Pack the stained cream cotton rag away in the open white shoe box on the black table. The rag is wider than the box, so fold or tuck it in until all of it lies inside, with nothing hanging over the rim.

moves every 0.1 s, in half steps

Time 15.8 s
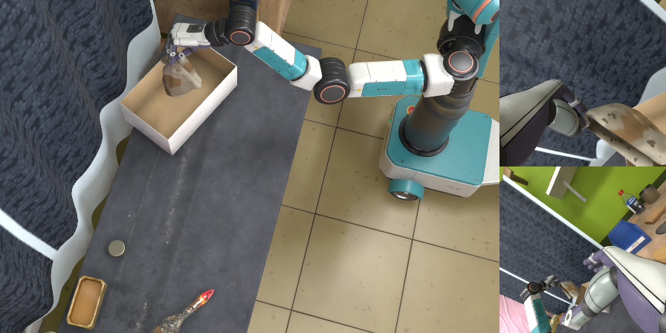C569 R560845553447494415415508552093t515490622i521603619m504605623r487605619l472601598e612922613 L451859474457587476587533464000t515459622i521447621m504453623r488452620l472450606e554876462

L492530564504506501500
L493550551501504498500
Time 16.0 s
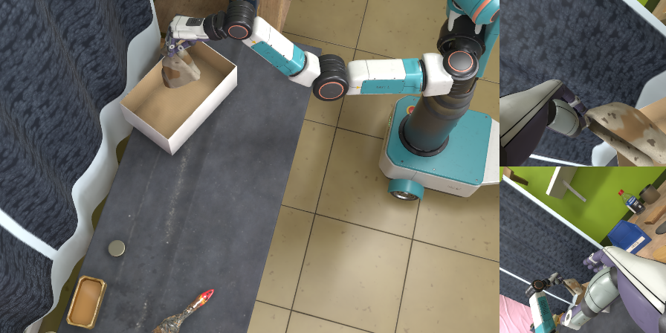C569 R560845553447494415415508552093t515490622i521603619m504605623r487605619l472601598e612922613 L451863480457587478587533463000t515459622i521447621m504453623r488452620l472450606e553878466

L496568531499502497500
L498584513498500496500
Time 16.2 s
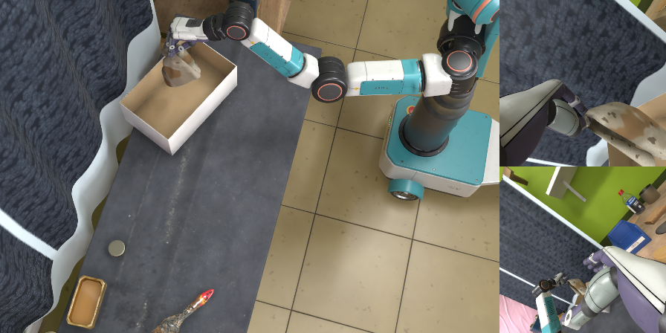C569 R560845554447494415415508552093t515490622i521603619m504605623r487605619l472601598e612922613 L450871483458588477587532462000t515459622i521447621m504453623r488452620l472450606e554883467

L499592502499500494500
L500596500499502494500
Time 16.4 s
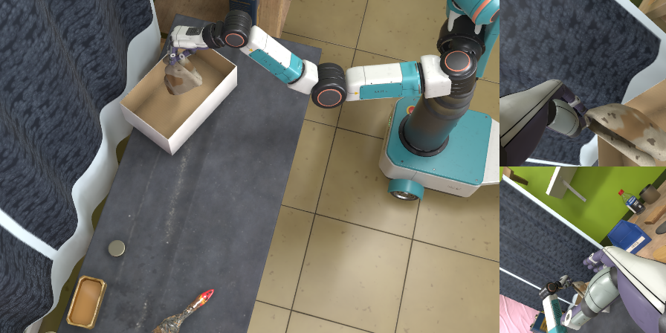C569 R560845553447494415415508552093t515490622i521603619m504605623r487605619l472601598e612922613 L450882483460589477587530462000t515459622i521447621m504453623r488452620l472450606e555890466

L500600500497502491500
L501600498497500486500
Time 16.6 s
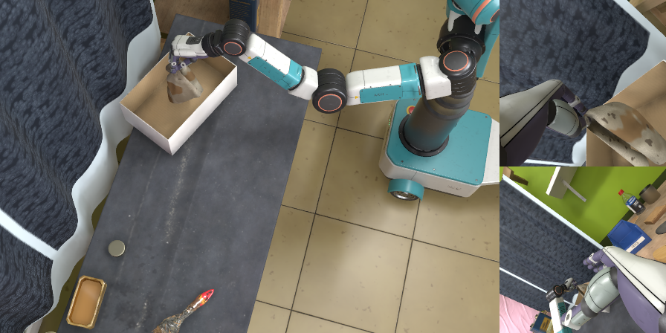C569 R560845553447494415415508552093t515490622i521603619m504605623r487605619l472601598e612922613 L450894483463590476588526461000t515459622i521447621m504453623r488452620l472450606e556896465

L500596500497500486500
L500594500496500488500
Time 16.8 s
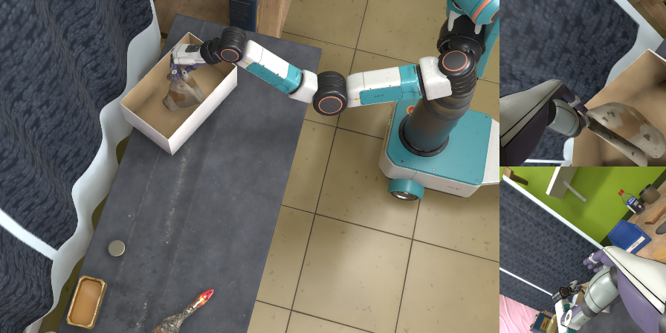C569 R560845553447494415415508552093t515490622i521603619m504605623r487605619l472601598e612922613 L450904483468591475590521461000t515459622i521447621m504453623r488452620l472450606e557900465

L501594498496500488500
L501590498498500489500
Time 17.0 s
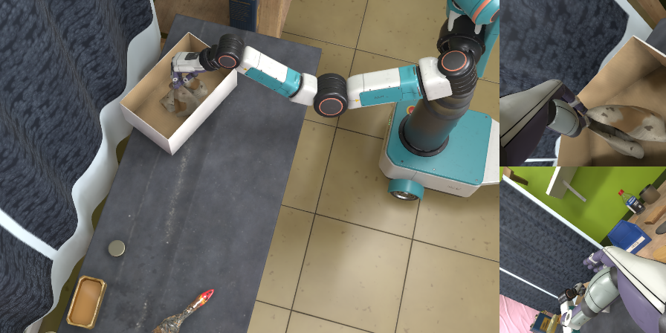C569 R560845553447494415415508552093t515490622i521603619m504605623r487605619l472601598e612922613 L450915483472592474591516461000t515459622i521447621m504453623r488452620l472450606e558903466

L500580500498500489500
L500568500497500491500
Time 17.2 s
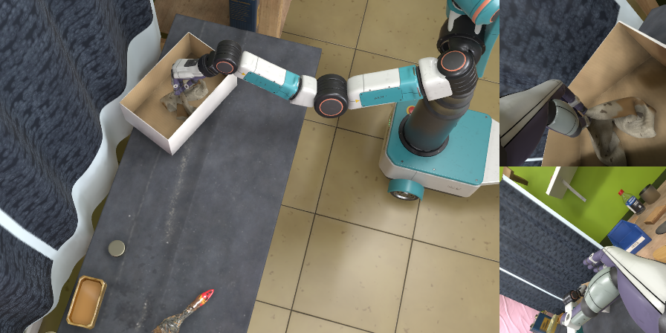C569 R560845553447494415415508552093t515490622i521603619m504605623r487605619l472601598e612922613 L450924483476593473591512460000t515459622i521447621m504453623r488452620l472450606e558905466

L502552501497500493500
L502538501501500496500
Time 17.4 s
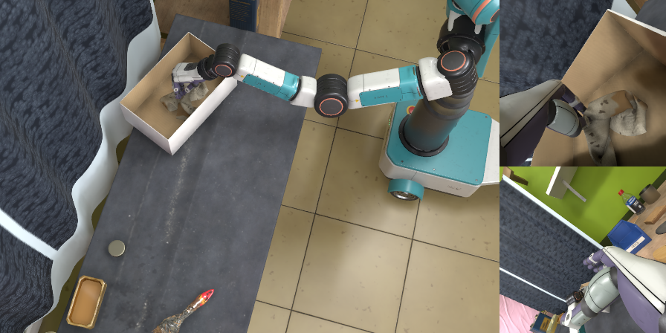C569 R560845553447494415415508552093t515490622i521603619m504605623r487605619l472601598e612922613 L451929483478593472591509460000t515459622i521447621m504453623r488452620l472450606e559906467

L501520498
hold
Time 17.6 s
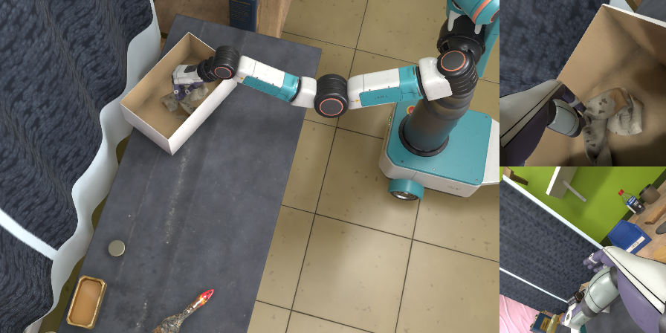C569 R560845553447494415415508552093t515490622i521603619m504605623r487605619l472601598e612922613 L451931483479594472591509460000t515459622i521447621m504453623r488452620l472450606e559907467

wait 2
L500498500t506461474i498523489m502512493r500499500
L500496500t503478490i499507498m500496500r498488503l496489502
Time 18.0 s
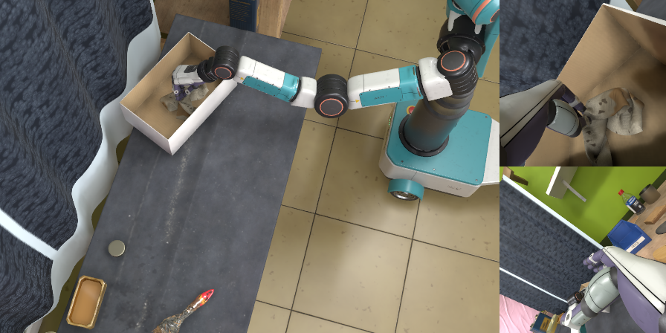C569 R560845553447494415415508552093t515490622i521603619m504605623r487605619l472601598e612922613 L451931483479594472591509460000t515459622i521447621m504453623r488452620l472450606e559907467

Lt500515503i501475503m497466504r497464505l495467500
L502496501t499547501i501455500m498445501r499453502l498457495
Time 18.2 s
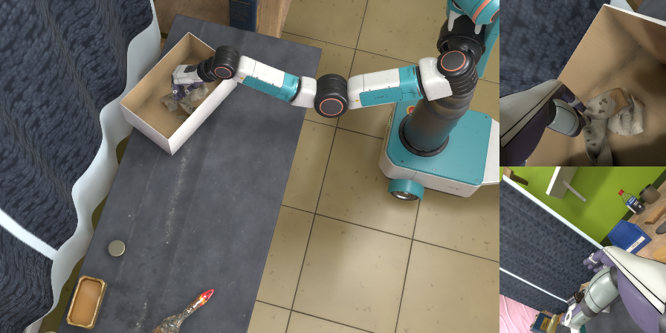C569 R560845553447494415415508552093t515490622i521603619m504605623r487605619l472601598e612922613 L451931483479594472591509460000t515458622i521446621m503450623r487446622l470445607e559907467

Lt500554500i500455498m501449498r501457497l503461491
L500496500t500542497i499472496m503470495r503474495
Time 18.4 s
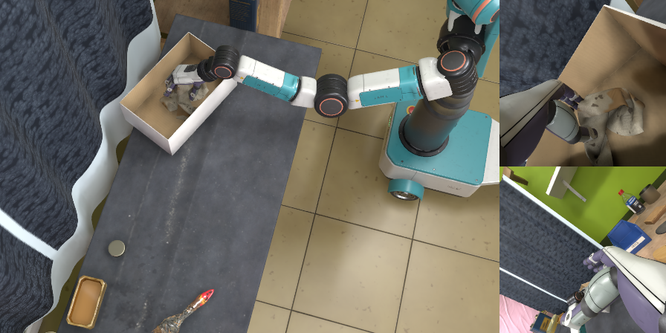C569 R560845553447494415415508552093t515490622i521603619m504605623r487605619l472601598e612922613 L451931483479594472591509460071t515493626i522409622m502405626r486408623l469409604e559907467

L500494500t500517496i499487496r502487496l503490495
L500490500t502505498i500495498m501498499l501496498
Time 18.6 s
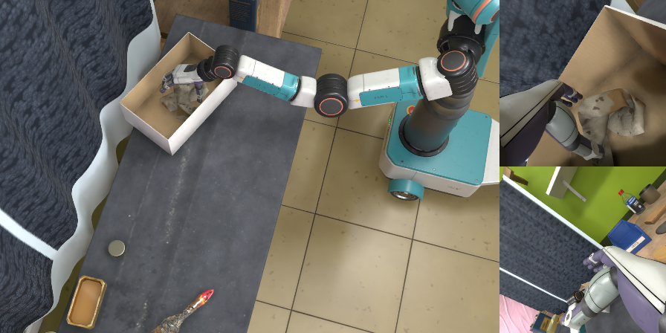C569 R560845553447494415415508552093t515490622i521603619m504605623r487605619l472601598e612922613 L450930483479594472591509460093t515509622i521399620m504395623r487397620l471400600e559906467

L503482499499500502500
L503472499501500503500t499500500
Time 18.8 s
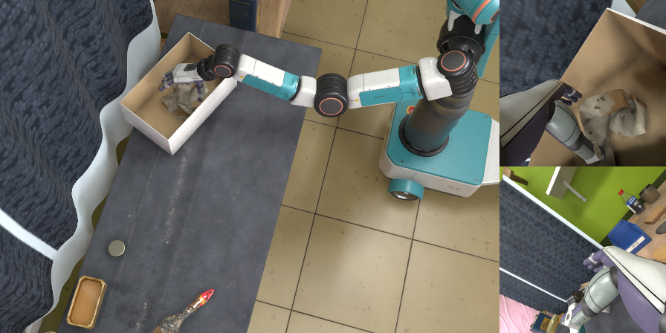C569 R560845553447494415415508552093t515490622i521603619m504605623r487605619l472601598e612922613 L451928483478594472591509460093t517510622i521396619m504395623r488395620l471399599e559906467

L501456498501500506500
L501440498502500508500
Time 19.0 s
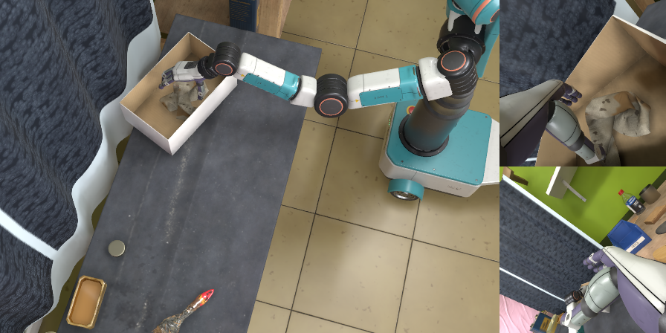C569 R560845553447494415415508552093t515490622i521603619m504605623r487605619l472601598e612922613 L451926483477593473591510460093t516510622i521396619m504395623r488395620l471399599e559906466

L504424501503500509500
L509414501504500512500
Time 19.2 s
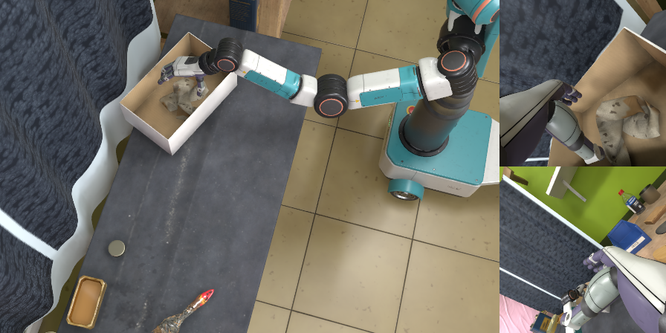C569 R560845553447494415415508552093t515490622i521603619m504605623r487605619l472601598e612922613 L451916483473593474591515461093t515510622i521396619m504395623r488395620l471399599e558904466

L518408498504500512500
L529410495504500512500
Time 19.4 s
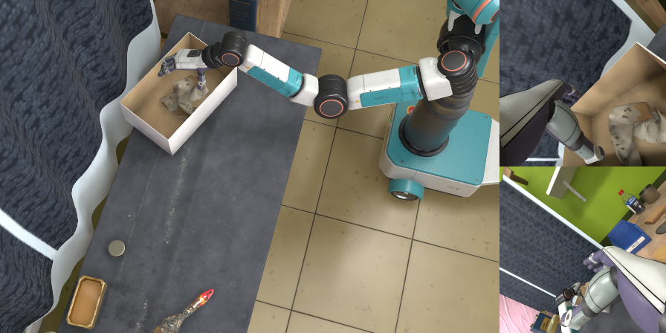C569 R560845553447494415415508552093t515490622i521603619m504605623r487605619l472601598e612922613 L452908483469592475590519461093t515510622i521396619m504395623r488395619l471399599e558904464

L544416495502500511500
L555424496502500508500
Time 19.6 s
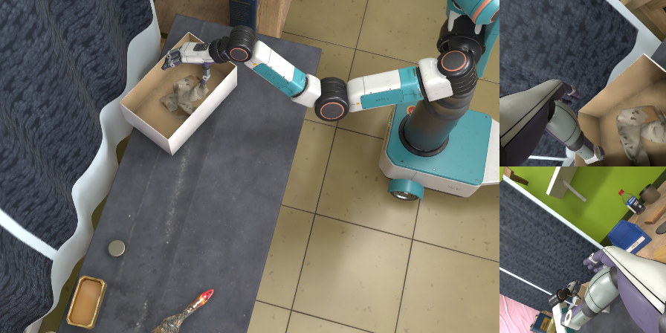C569 R560845553447494415415508552093t515490622i521603619m504605623r487605619l472601598e612922613 L455898483465591476589524461093t515510622i521396619m504395623r488395619l471399599e558904462

L558436495502500508500
L555446496501498506500
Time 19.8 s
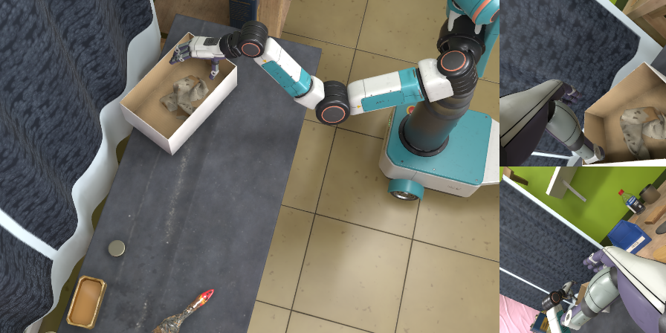C569 R560845553447494415415508552093t515490622i521603619m504605623r487605619l472601598e612922613 L463889482461589477588528461093t515510622i521396619m504395623r488395619l471399599e559906460

L545460496502498504500
L533468498501500503500
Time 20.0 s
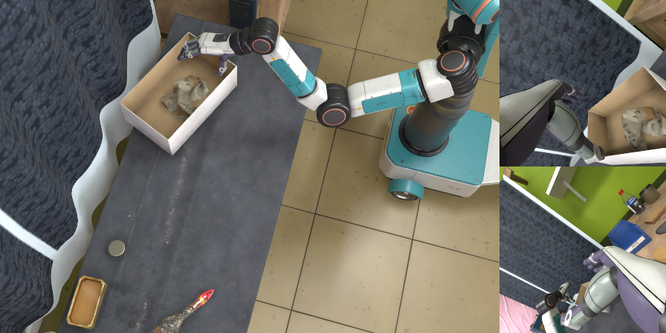C569 R560845553447494415415508552093t515490622i521603619m504605623r487605619l472601598e612922613 L467885482460589477588530462093t515510622i521396619m504395623r488395619l471399599e560907459

L518482498
L507494500500500500500
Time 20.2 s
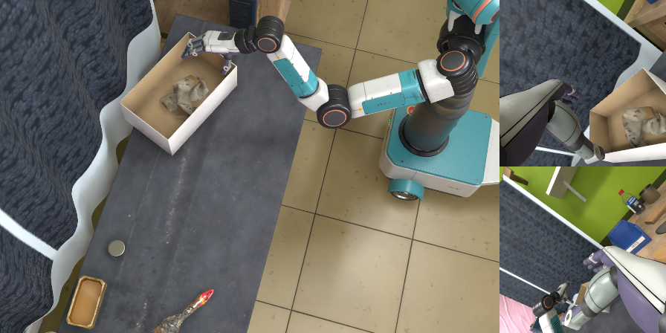C569 R560845553447494415415508552093t515490622i521603619m504605623r487605619l472601598e612922613 L471882481459588477587531462093t515510622i521396619m504395623r488395619l471399599e560907459

hold
hold
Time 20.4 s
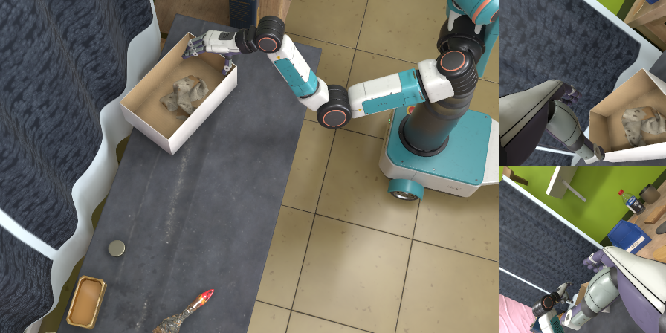C569 R560845553447494415415508552093t515490622i521603619m504605623r487605619l472601598e612922613 L471882482459588477587531462093t515510622i521396619m504395623r488395619l471399599e560907459

L500498500
hold
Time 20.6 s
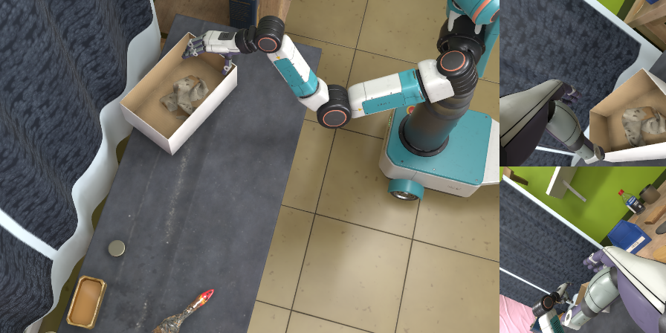C569 R560845553447494415415508552093t515490622i521603619m504605623r487605619l472601598e612922613 L471882482459588477587531462093t515510622i521396619m504395623r488395619l471399599e560907459

hold
hold
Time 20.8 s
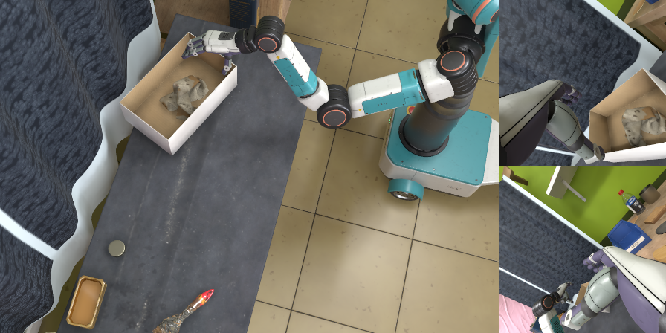C569 R560845553447494415415508552093t515490622i521603619m504605623r487605619l472601598e612922613 L471882482459588477587531462093t515510622i521396619m504395623r488395619l471399599e560907459

hold
hold
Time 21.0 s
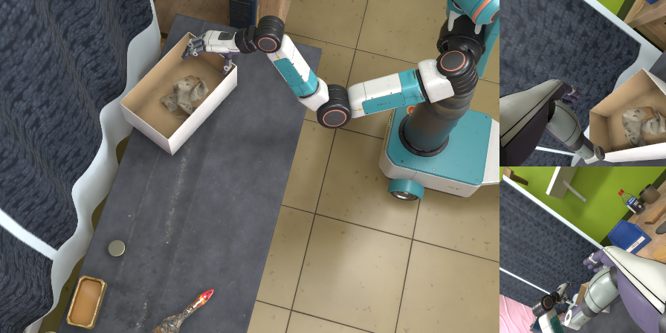C569 R560845553447494415415508552093t515490622i521603619m504605623r487605619l472601598e612922613 L471882482459588477587531462093t515510622i521396619m504395623r488395619l471399599e560907459

done
